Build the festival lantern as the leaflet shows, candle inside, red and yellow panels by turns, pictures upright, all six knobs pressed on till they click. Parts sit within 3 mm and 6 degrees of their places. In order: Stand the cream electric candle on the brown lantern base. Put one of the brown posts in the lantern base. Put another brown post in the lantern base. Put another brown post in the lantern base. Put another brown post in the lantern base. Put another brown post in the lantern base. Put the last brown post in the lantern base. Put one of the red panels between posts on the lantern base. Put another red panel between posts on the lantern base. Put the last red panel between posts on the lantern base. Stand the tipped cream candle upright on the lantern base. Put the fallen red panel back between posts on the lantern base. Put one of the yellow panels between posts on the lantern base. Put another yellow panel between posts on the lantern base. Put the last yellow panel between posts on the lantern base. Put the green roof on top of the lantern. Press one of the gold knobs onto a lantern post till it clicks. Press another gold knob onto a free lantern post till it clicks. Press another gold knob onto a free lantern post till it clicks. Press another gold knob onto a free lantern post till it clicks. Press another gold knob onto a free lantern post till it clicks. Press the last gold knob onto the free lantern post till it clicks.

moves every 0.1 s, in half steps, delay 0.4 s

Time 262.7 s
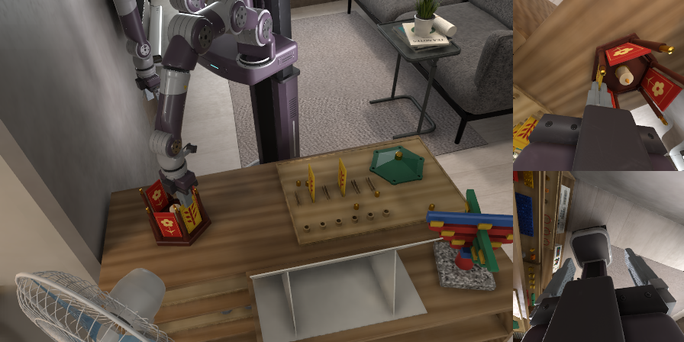C544 R385710565500600501437499578094e392583578 L427713439500600500418500558003e450604484

L501512504
L501510504
L501504504500500500514
L501502504500500500507
hold
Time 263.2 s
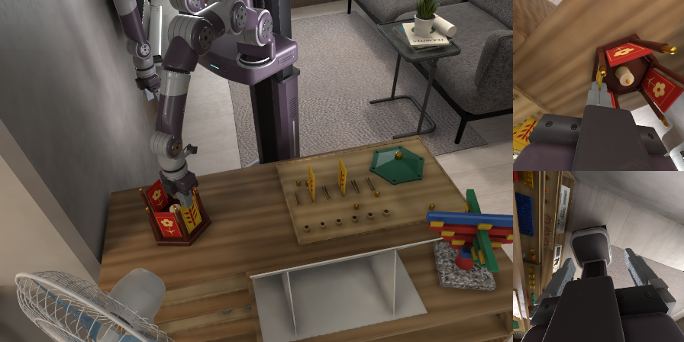C544 R385709565500600501437499578094e392583578 L427715440500600500418500558003e450605484

hold
hold
hold
hold
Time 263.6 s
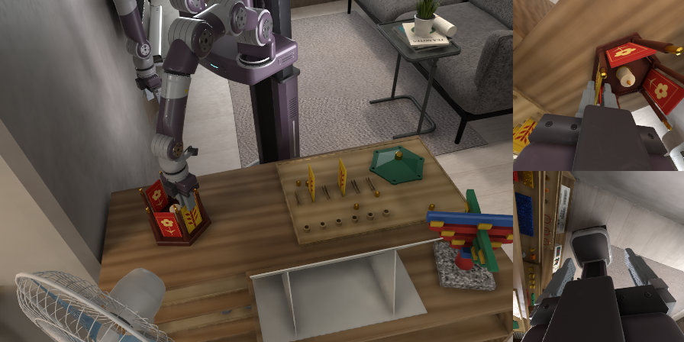C544 R385710565500600501437499578094e392583578 L427716440500600500418500558009e450606484

L499500504500500500526
hold
L501500504
hold
